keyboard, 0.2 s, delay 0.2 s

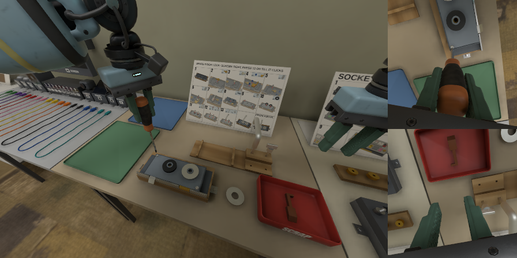R 308 210 186, 0 100 0, -96 0 29, 32. L -130 191 285, 1 100 0, -72 1 -69, 29. Base. Camera 419, 0 65 76, 100 0 0

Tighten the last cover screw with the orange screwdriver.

L> d8 r2 s5 q21 x29
